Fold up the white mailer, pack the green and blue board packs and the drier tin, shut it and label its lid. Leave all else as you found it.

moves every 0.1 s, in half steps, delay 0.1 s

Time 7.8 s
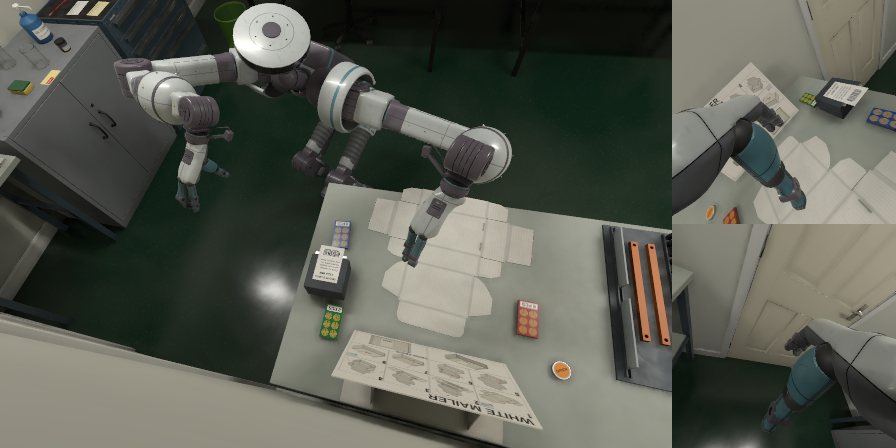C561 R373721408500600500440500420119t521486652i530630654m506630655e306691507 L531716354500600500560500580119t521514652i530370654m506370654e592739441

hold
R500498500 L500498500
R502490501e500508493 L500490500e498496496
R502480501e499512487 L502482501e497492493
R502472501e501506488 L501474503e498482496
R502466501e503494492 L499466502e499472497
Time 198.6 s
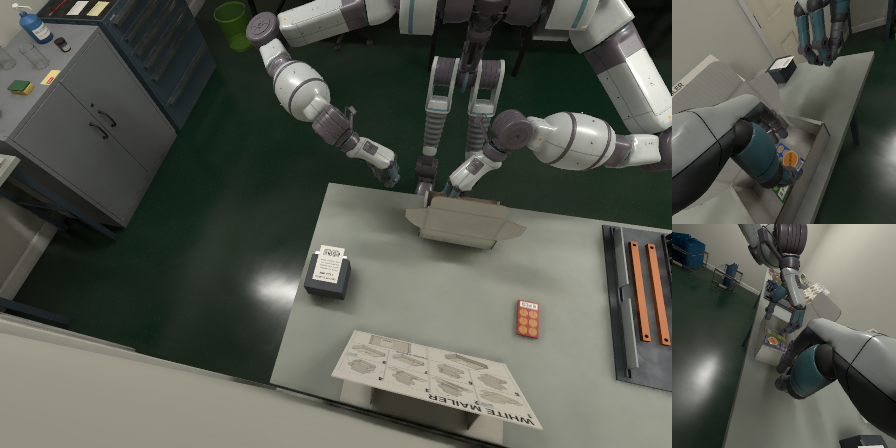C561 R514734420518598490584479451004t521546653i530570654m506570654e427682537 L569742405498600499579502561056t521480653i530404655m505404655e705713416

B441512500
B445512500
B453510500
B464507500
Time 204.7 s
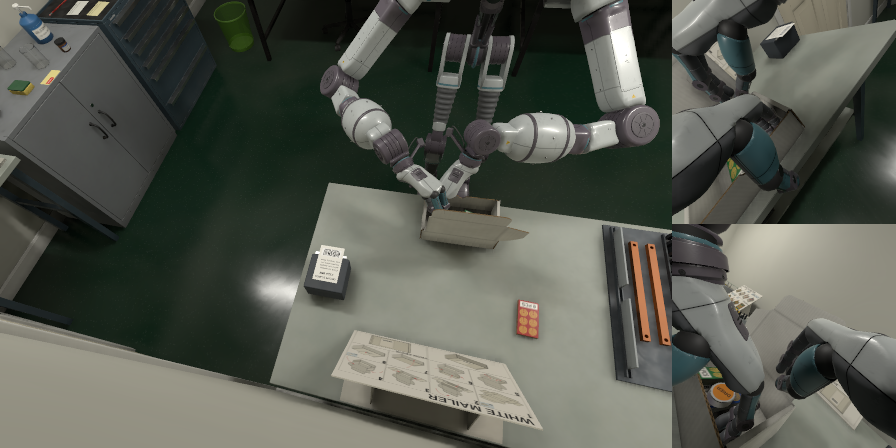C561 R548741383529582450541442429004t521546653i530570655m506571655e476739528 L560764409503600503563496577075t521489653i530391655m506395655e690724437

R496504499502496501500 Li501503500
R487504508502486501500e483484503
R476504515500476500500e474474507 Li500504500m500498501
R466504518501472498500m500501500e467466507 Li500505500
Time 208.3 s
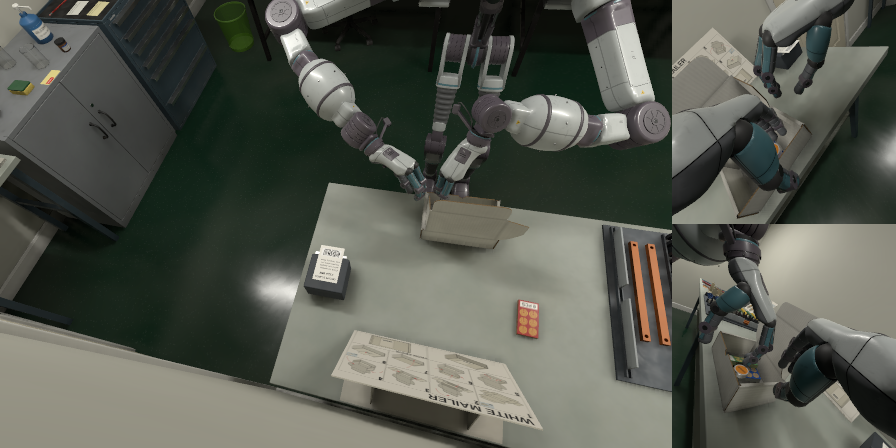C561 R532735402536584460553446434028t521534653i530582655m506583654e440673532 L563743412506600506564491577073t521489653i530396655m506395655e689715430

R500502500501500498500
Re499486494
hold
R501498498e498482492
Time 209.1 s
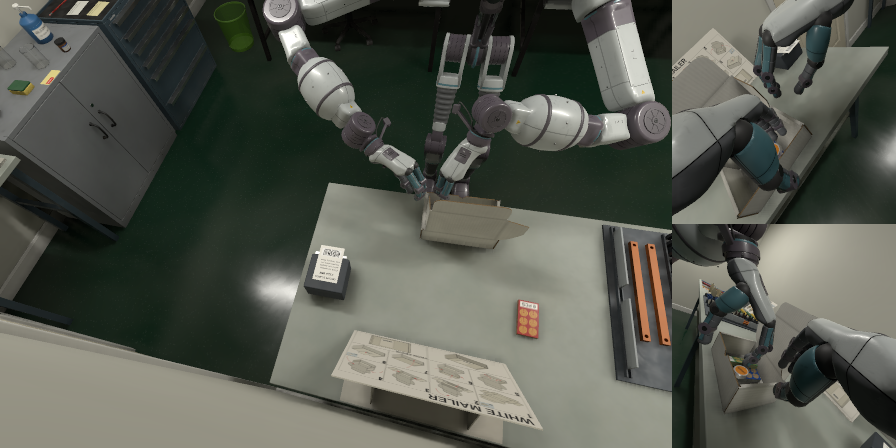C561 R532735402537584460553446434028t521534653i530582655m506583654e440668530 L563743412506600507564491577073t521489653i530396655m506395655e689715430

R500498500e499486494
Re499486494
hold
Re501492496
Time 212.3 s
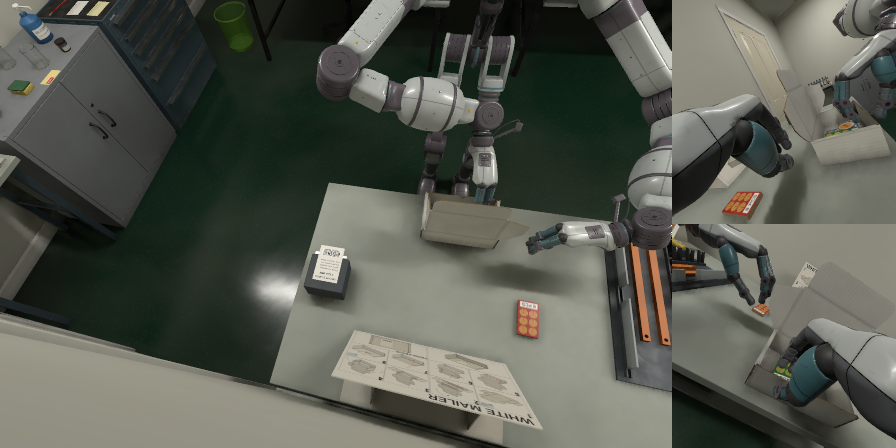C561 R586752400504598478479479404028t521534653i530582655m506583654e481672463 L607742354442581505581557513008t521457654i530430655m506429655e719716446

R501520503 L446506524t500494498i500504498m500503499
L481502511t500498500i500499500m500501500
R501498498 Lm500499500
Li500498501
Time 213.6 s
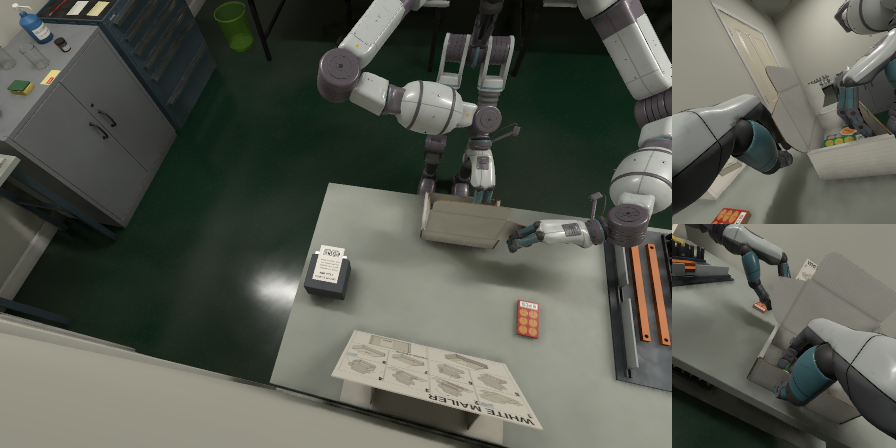C561 R586755401504597478478479405022t521537653i530579655m506580654e481674463 L600742357442581504581557514004t522454653i530430655m506429654e717718445

Rt500504500i500494500m500495500
Rt500504500i500494500m500495500
R500502500t500504500i500494500m500495500
R500510500t500504500i500494500m500495500
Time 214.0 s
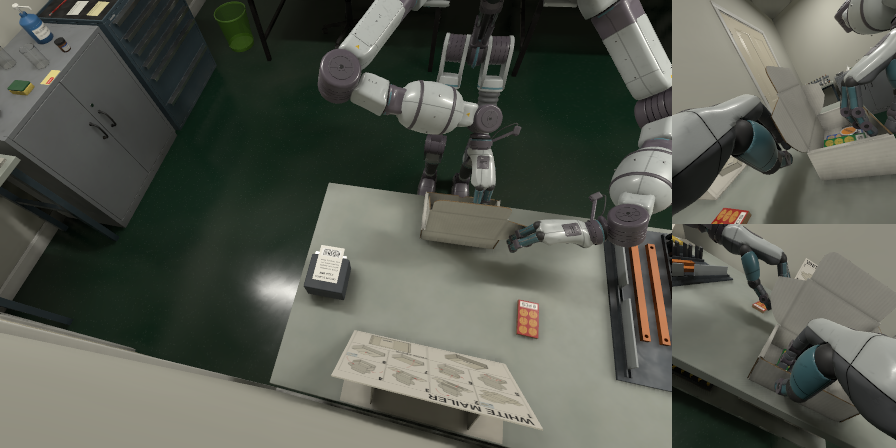C561 R586755401504597478478479405010t522542653i530572655m506574654e481674463 L600742357442581504581557514004t522454653i530430655m506429654e717717446

R502518501t500504500i500494500m500495500
Rt500504500i500494500m500495500
R500504500t500504500m500495500
Rt500504500i500498499m500495500
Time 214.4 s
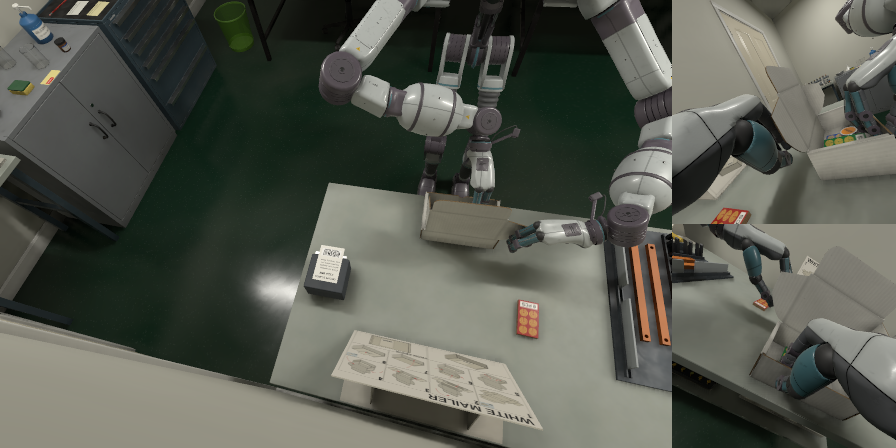C561 R586757401504597478478479405001t522546654i530567656m506567655e482676463 L600742356442581504581557514004t522454653i530430655m506429654e717717445

Rt500504499i500494498m500499500
Rt501513495i500488495m500497497
Rt502521491i499482493m500495496
R500506500t502523490i499481492m500493496
R500512500t502523491
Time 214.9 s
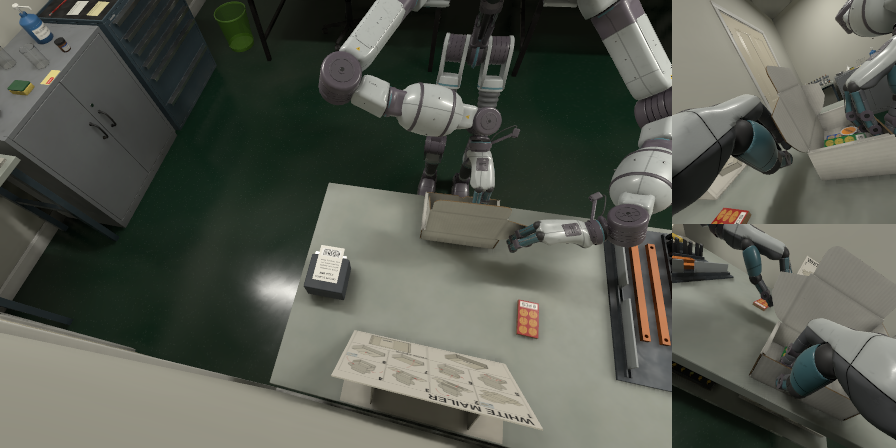C561 R586757401504597478478479405000t522548653i530565655m506566653e482676463 L600742356442581504581557514004t522454653i530430655m506429654e717717445

R500516500
hold
hold
hold
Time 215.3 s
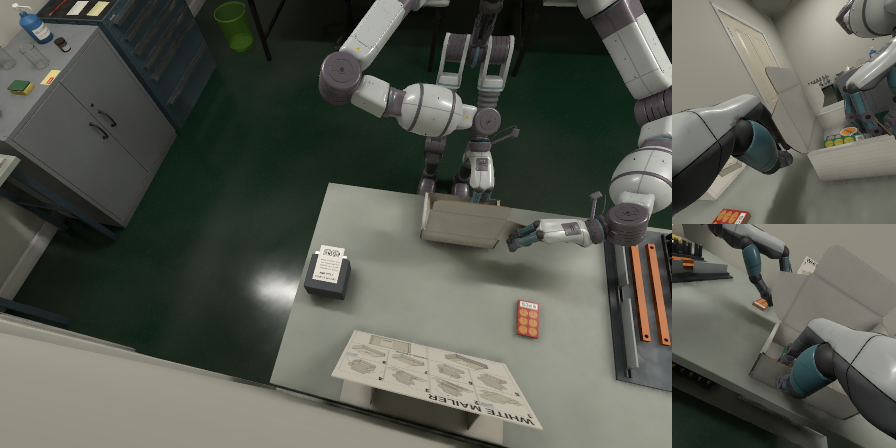C561 R586757401504597477477479405000t522548652i533565655m506566653e482677464 L600742357442581504581557514004t522454653i530430655m506429654e717718446

hold
R500518500 L512502518498500499500
L523502537496500499500
R502520501 L527502549491496499500
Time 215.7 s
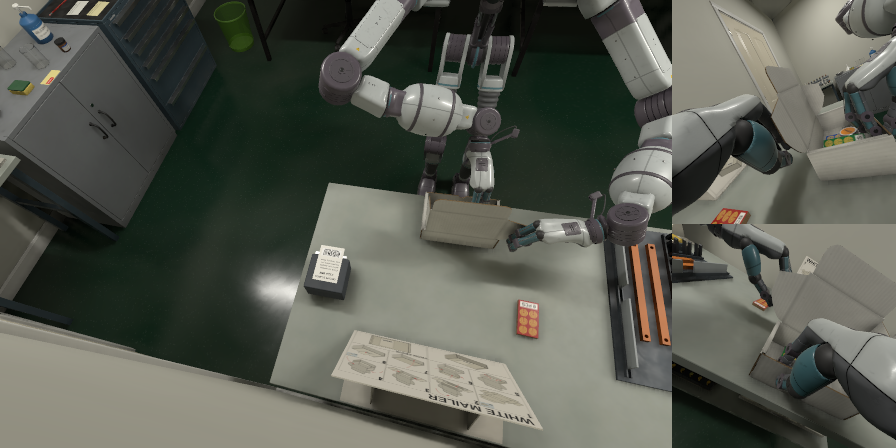C561 R586758401504597477477479405000t522548652i533565655m505566653e482677464 L602743361442582503581557513004t522454653i530430655m506429654e721718449

L518502553487490498500
L504502555487486498500e563488547
L488504557491482499500
L473502552496478499500
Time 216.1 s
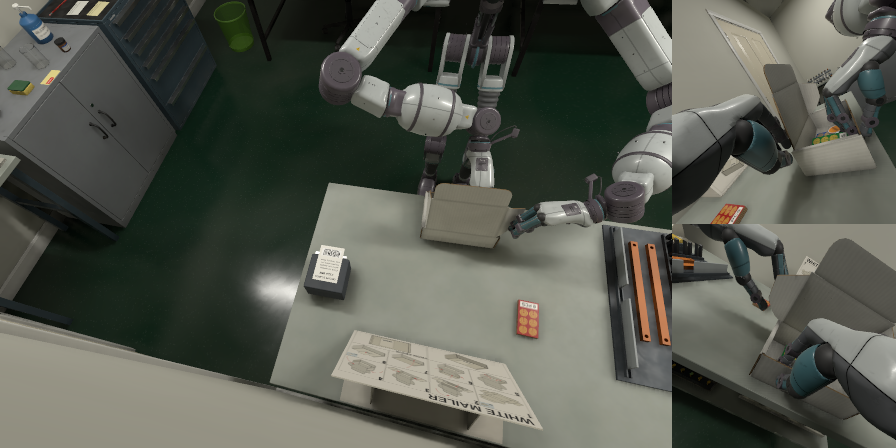C561 R586758402504597477477479405000t522548652i533565655m505566653e482677464 L604742370444582491581557515004t522454653i529429655m506429654e734715458

L462502542497476501500i501501500
R501518498 L472500524499484502500i501500500
L487500508i501499500
hold
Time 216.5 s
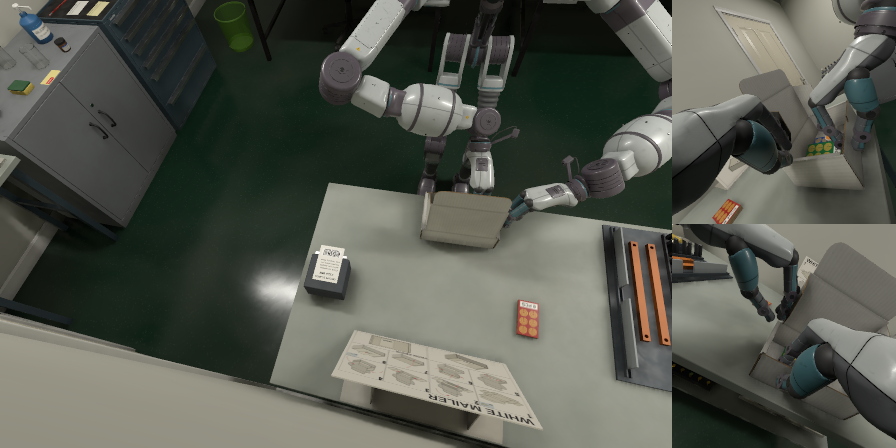C561 R586758401504597477477479405000t522548652i533565655m505566653e482677464 L599743377446582482578557525003t522454653i530432654m506429654e738712460

Li500497501
Li500497501
L493502500500498500500i500497501
L477502502501488498500
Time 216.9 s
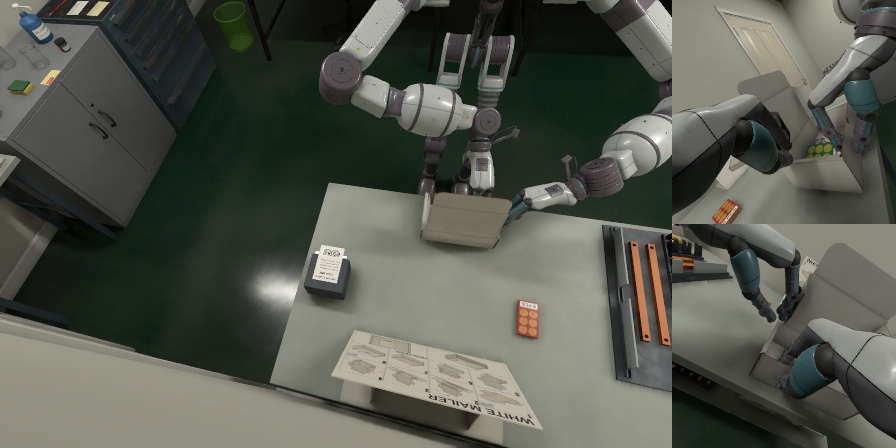C561 R586758401504597477477479405000t522548652i533565655m505566653e482677464 L599743377445582482578557525004t522454653i530431654m506429654e738712460

L464502503501482498500
L461502505500480500500
L462502503500480500500i500501500m500498501
L465500498500480500500
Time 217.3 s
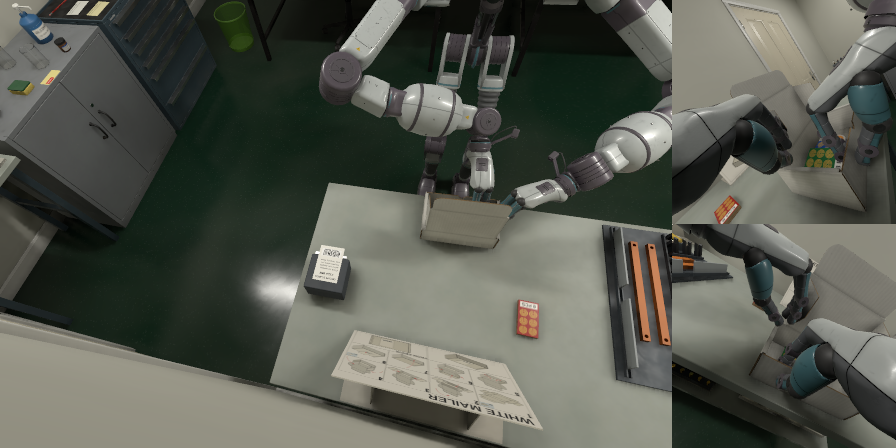C561 R586758401504597477477479405000t522548652i533565655m505566653e482677464 L592743378448582476574557535003t522454653i530429655m506432653e736713458

L466500487500482500500m499497502
L464502478498484499500m499496502
L473502482498490499500
L488502489m500496502
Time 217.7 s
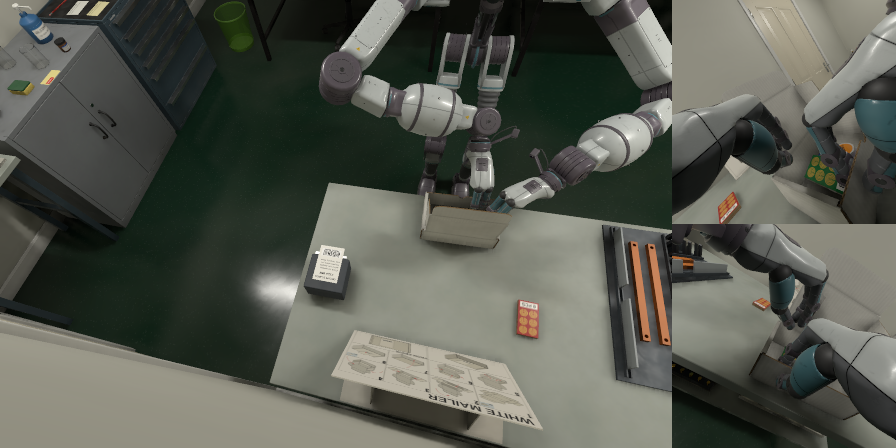C561 R586758401504597477477479405000t522548652i533565655m505566653e482677464 L585743376451582470570557543003t522454653i530430655m505431654e727725460

hold
hold
L517504507500504500500
L529504517500510500500
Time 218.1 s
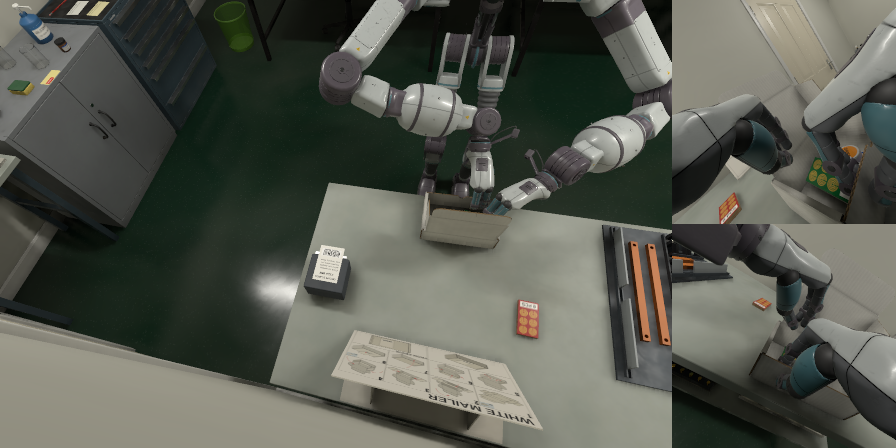C561 R586758401504597477477479405000t522548652i533565655m505566653e482677464 L585742375452582470570557543004t522454653i530430655m506429655e728724460

L533502515500516500500
L532502507502520501500m500499500e544420474
L534504496502522501500m500499499e536426476
R500512500 L534504492503520499500m500500499e525450488
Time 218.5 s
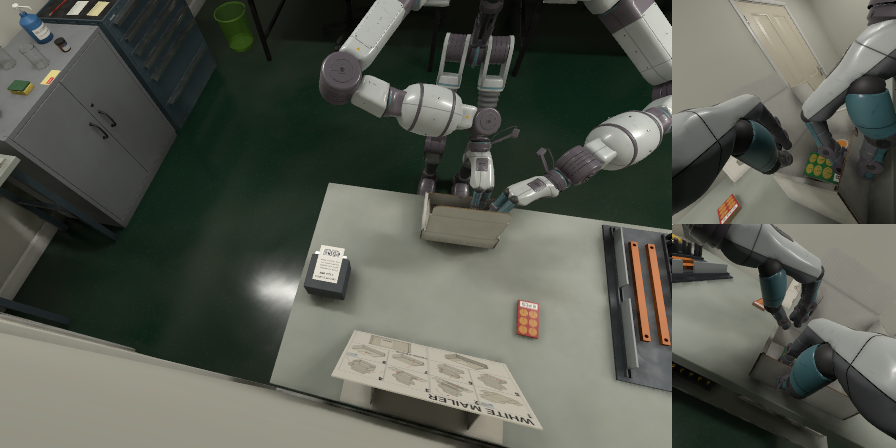C561 R586758401504597477477479405000t522548652i533565655m505566653e482677464 L591743379448582475574557535005t522454653i530430655m506428656e737710457

R500506500 L537502488503520499500e513478499
R500502500t501515495i497488495m501496498 L537500488502518501500t500502500i500498500m500498500e509500508
R502502501t500504499i499497499m500499500 L541498489501512503500t500506500i500494500m500495500
Rt500499500i500501500m500501500 L547496488500508500500t500509500i500491500m500493500
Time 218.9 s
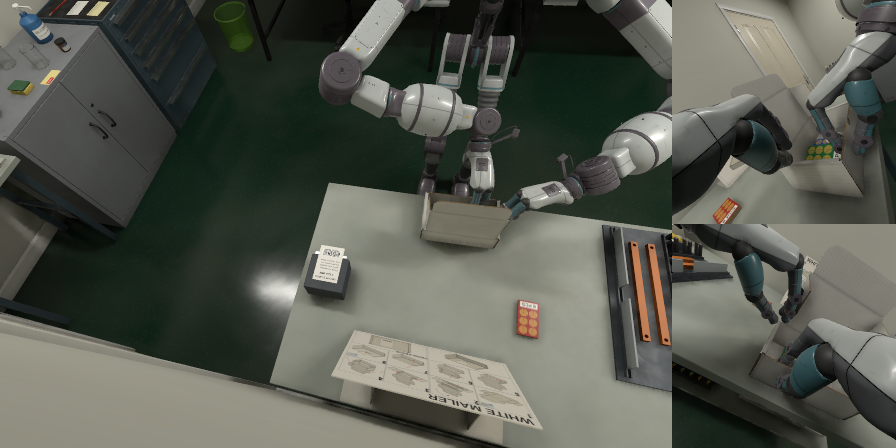C561 R586757401504597478477479405000t522548652i532566655m506567654e482677464 L600743377445582483578558525008t521456653i530428655m506426655e740708459

L550496486t500511500i500489500m500491500
R500502500i501500499m500501499 L550500483501506498500t500511500i500489500m500490500
Rt500499500i500500499 L545502475500510500500t500511500i500489500m500489500
R501492498t500496500i500503500m500504500e499488497 L541498467500516500500t500511500i500489500m500489500
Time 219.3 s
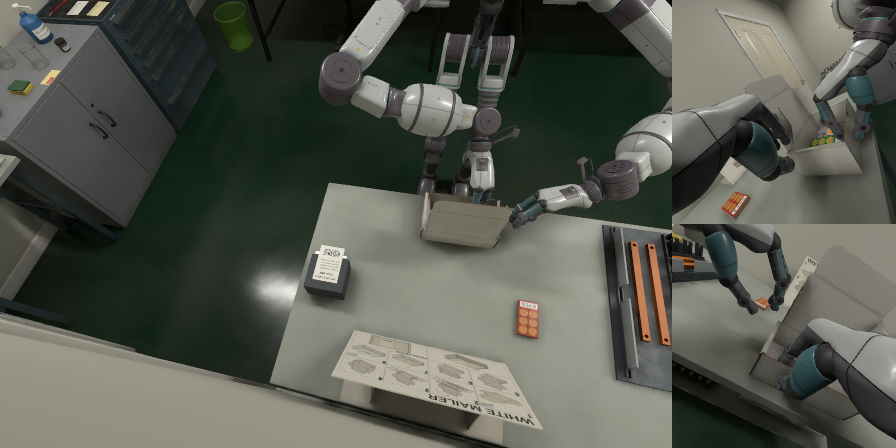C561 R586757401504597478478479405001t522546653i533567655m506568653e482677464 L610742374445582485579557521031t521467654i530416655m506416655e742710462

R501462498t500491500i501512500m500509500e497472498 L538498465501518498500t500512500i500489500m500489500
R501432506t500496500i498506499m500503500e490458501 L530496462501518498500t500512500i500489500m500489500
R498426525500498500500m500501501e481456507 L514496457500518500500t500512500i500489500m500489500
R497438541499492502500t500502501i497498500e478462512 L501498452500516500500t500509500i500492500m500492500
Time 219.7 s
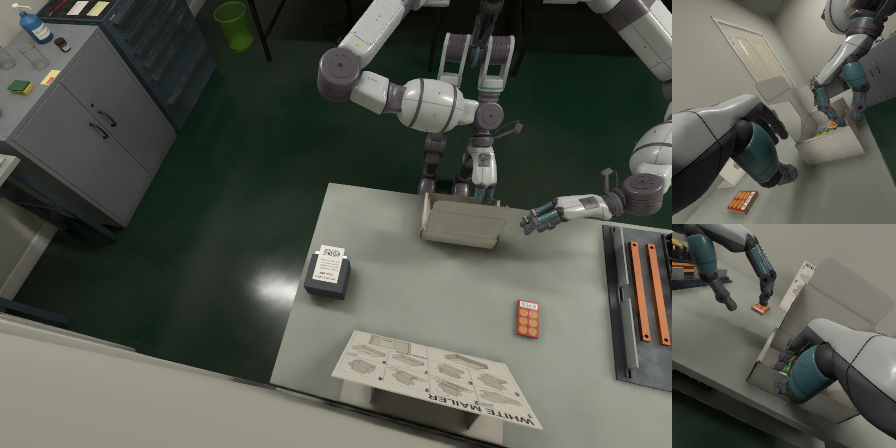C561 R586748402504597477478479405014t522540653i533575655m505574653e480670464 L617741367443582492581557511059t521481654i530403655m506402655e736712458

R496466543494480506500t499503501e475474519 L492494447501516498500
R494490537491470511500t499502500i499499500e472482524 L487494448501516498500
R492506533491466511500e468486529 L474494459501518498500
R493506532491466511500e464486532 L464496467501518498500
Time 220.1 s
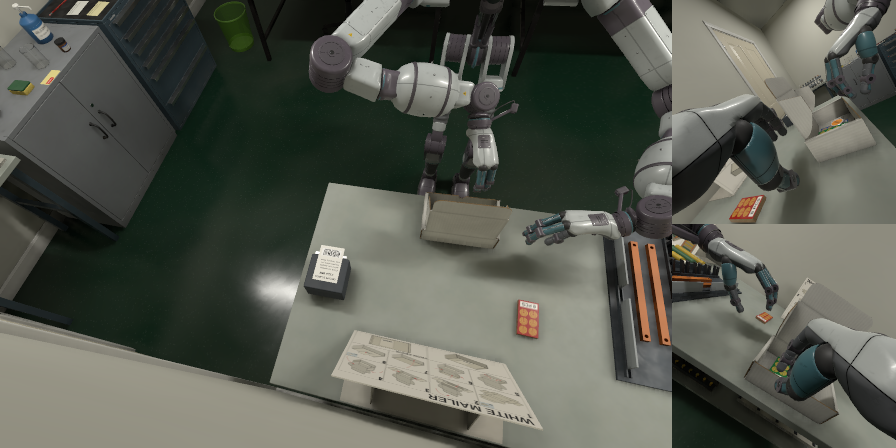C561 R585742410502596473494473404010t521543653i530573655m505573654e474665468 L615740357442582499582558501071t521488654i530397655m506396655e724713447

R493504532489464509500e464486536 L461492469498516499500
R491506532489464509500e462486539 L459494475498516499500
R487510530489464509500e462486542 L455498489500518500500
R482512527491466511500 L451500501501518498500
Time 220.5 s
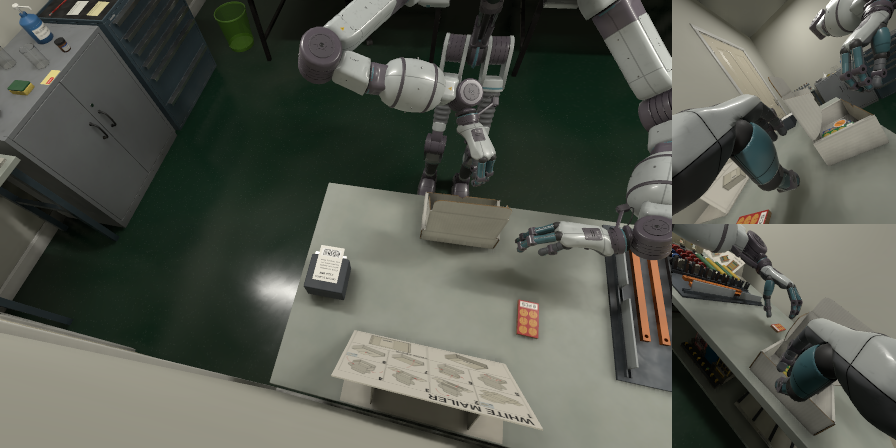C561 R583743417503593465525465410010t521543653i530573654m505573654e466662476 L606738351443582508581558489072t521488654i530397655m506396655e710712437

R479514524491466511500 L448502506501518498500
R477516521489464509500 L448502506498518499500
R474518517489464509500e463488552 L447504508498518499500e447492472
R472518513489464509500e466484547 L448504506500518500500e444488472
